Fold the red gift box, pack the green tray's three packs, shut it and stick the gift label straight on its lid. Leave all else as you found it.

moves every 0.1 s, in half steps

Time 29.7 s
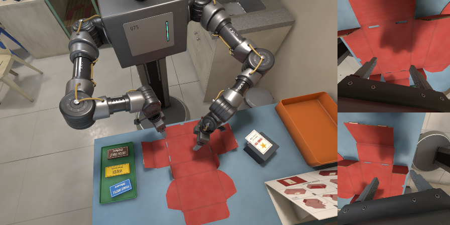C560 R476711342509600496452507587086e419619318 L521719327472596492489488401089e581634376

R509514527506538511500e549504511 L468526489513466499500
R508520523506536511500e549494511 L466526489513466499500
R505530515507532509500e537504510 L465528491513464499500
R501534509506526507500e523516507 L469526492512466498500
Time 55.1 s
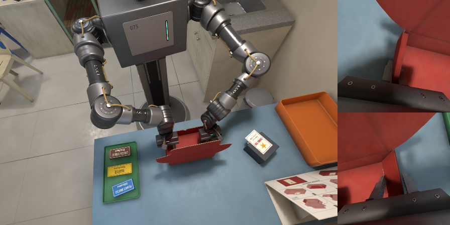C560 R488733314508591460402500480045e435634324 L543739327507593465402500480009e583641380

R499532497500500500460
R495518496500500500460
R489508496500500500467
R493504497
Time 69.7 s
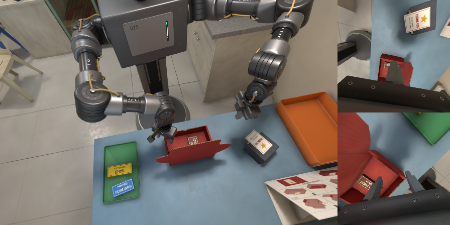C560 R480709326496600492412500548063e431611321 L566676339491600498519500402000e597590393

R409496479500538500500
R410498471500538500500
R411498465502540501500
R417498459502540501500
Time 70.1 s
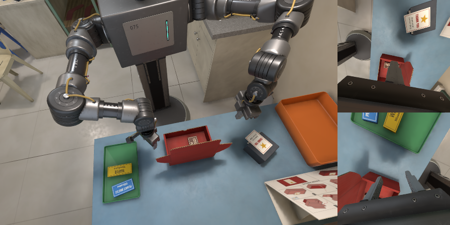C560 R461708320494600494430500571063e412611318 L566676339492600498519500402000e597590393

R421498454501538503500e426496497
R424500448499538502500e435494500
R424500447499538502500
R423502444500540500500
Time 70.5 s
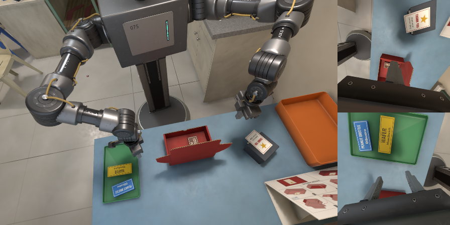C560 R445708310492600496452500588063e397610318 L566676339491600498519500402000e597589393

R422506446500540500500
R427512445500540500500
R428522448500536500500
R438532454500524500500
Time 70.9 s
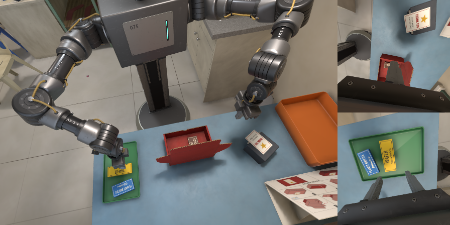C560 R431710300492600499476499597063e385613319 L566676339492600498519500402000e597590393

R450536463
R469522479497504501500
R490508494
hold
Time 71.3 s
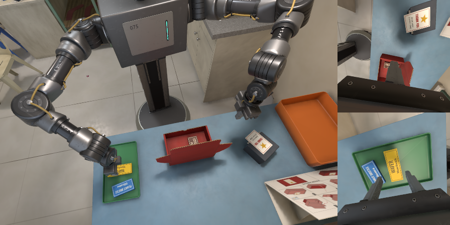C560 R422716294491600499484500599063e382616320 L566676339492600498519500402000e597590393

hold
hold
hold
R506530502500498500505e515514495
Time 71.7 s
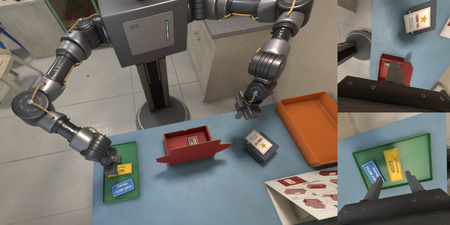C560 R422716294491600499484500599063e382617320 L566676339492600498519500402000e597590393

R513562505e526536495
R515584506e532554495
R514586503e530556499
R507574503
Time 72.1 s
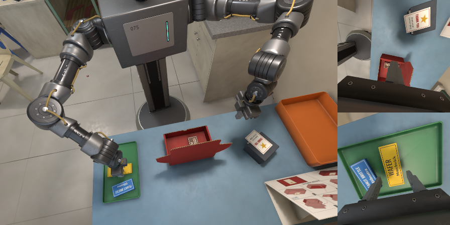C560 R425731294491600499483500599068e388626319 L566676339491600498519500402000e597590394

R504554501
R501530503
hold
R500500500
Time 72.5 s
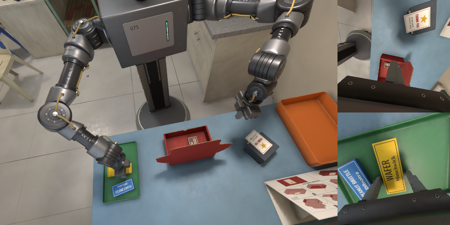C560 R425739295491600499483500599068e391631320 L566676339492600498519500402000e597590394

R500498500500500500482
hold
hold
hold
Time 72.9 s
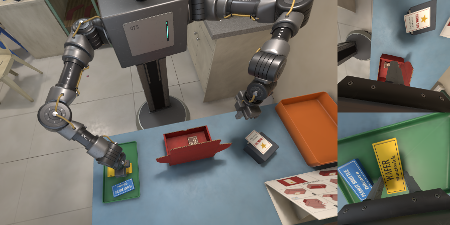C560 R425739295491600499483500599052e390631320 L566676339492600498519500402000e597590394

hold
hold
R500500500500500500496
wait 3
R500472500
R500444500500498500500
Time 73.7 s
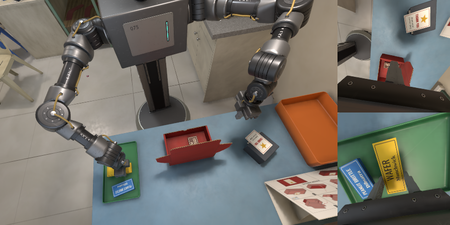C560 R425737295491600499483500599051e390630319 L566676339492600498519500402000e597590394

R500420500500494500500
R501412503500486500500
R510416508500476500500
R518426516502466501500e497440497
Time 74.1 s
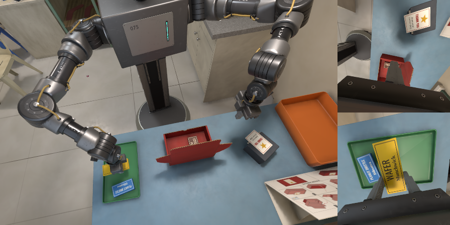C560 R426718296492600497470500596051e385619319 L566676339492600498519500402000e597590394

R532442528502462501500
R545454537500460500500
R553472545500460500500
R556484548500460500500
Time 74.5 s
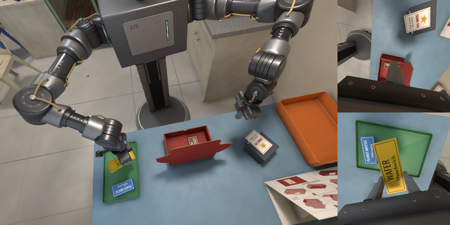C560 R436710304493600495444500583051e389611319 L566676339492600498519500402000e597590393

R558494549502460501500
R558496549500460500500
R560496549500462500500e553494497
R560496549500462500500e556494499
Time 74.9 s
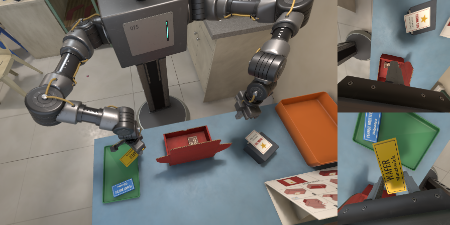C560 R449709314494600493423500564051e399610318 L566676339492600498519500402000e597590393

R562496546500460500500e560494500
R565496543501460498500e559494502
R567500537502460501500
R569500533502460501500
